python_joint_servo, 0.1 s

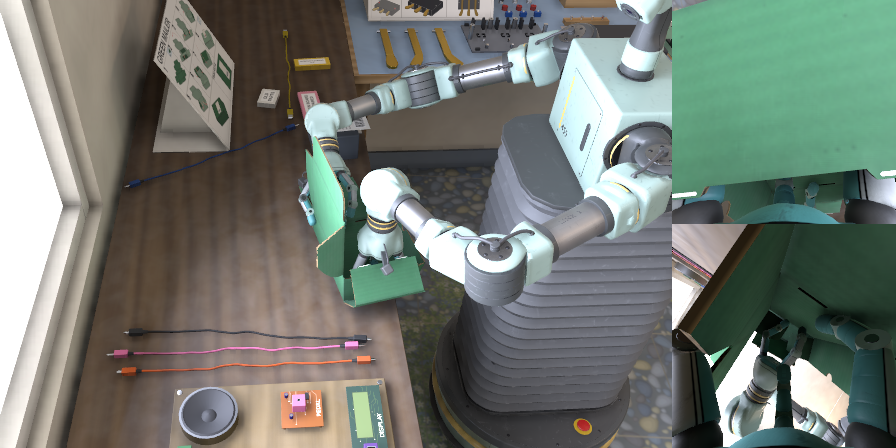R joints 61 21 -60 61 -88 80 -14, 587 6 851, -8 87 -48, -99 -14 -9, 78, tips 0 -49 147, 38 24 147, -41 24 147. L joints 83 32 -94 97 -128 101 66, 508 149 818, 0 0 -100, 85 53 0, 41, tips 0 28 147, 25 -14 147, -25 -14 147. Torso joints 305. Base. Camera 692 1113 1892, -7 -72 -69, -100 7 3
right.servo_j([1.064, 0.371, -1.040, 1.063, -1.529, 1.405, -0.243])
right.gripper.move(0.078)
right.move_thumb(0.000, -0.049, 0.147)
right.move_index(0.038, 0.024, 0.147)
right.move_middle(-0.041, 0.024, 0.147)
left.servo_j([1.456, 0.566, -1.634, 1.694, -2.227, 1.757, 1.147])
left.gripper.move(0.041)
left.move_thumb(0.000, 0.028, 0.147)
left.move_index(0.025, -0.014, 0.147)
left.move_middle(-0.025, -0.014, 0.147)
torso.move(0.305)
base.move(0.000, 0.000, 0.000)

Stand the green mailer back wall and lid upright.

right.servo_j([1.049, 0.352, -1.046, 1.019, -1.526, 1.402, -0.278])
right.move_thumb(0.000, -0.045, 0.146)
right.move_index(0.042, 0.024, 0.147)
right.move_middle(-0.042, 0.024, 0.147)
left.servo_j([1.440, 0.567, -1.639, 1.690, -2.236, 1.744, 1.153])
left.gripper.move(0.047)
left.move_index(0.030, -0.017, 0.150)
left.move_middle(-0.027, -0.015, 0.148)
